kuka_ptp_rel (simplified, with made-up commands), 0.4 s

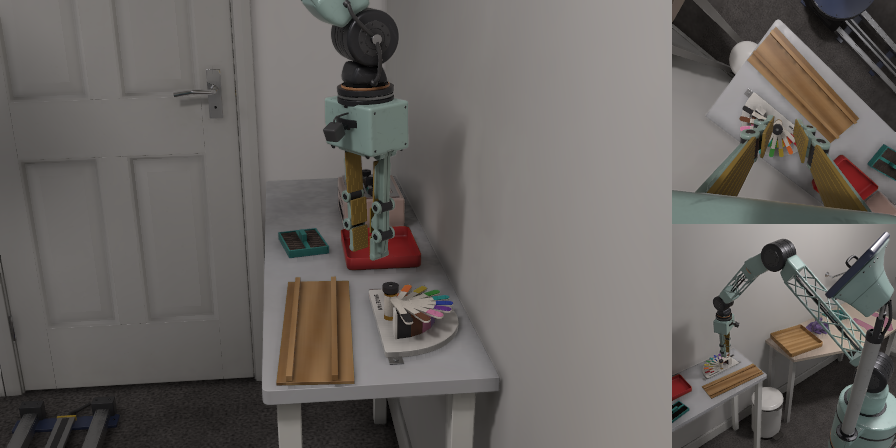R joints -14 49 92 0 38 162, 861 215 166, 2 0 -100, -54 84 0, 41. Torso joints 220. Base. Camera 723 -995 649, 6 93 -35, 100 -8 -2

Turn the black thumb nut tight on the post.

PTP_REL {A1 -0.06, A2 -2.60, A3 3.52, A4 -0.15, A5 -0.90, A6 -3.79}
